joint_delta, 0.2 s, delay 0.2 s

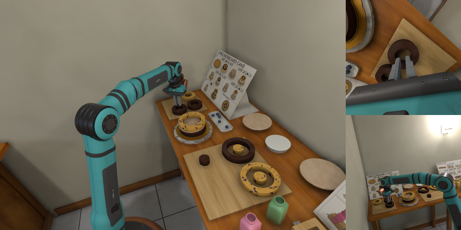R joints -13 14 85 0 81 -1, 778 167 69, 0 0 -100, -24 97 0, 13. Base. Camera 39 -569 702, 56 61 -56, 65 -74 -16

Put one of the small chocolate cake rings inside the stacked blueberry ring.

R499500501499495501500 B500500500
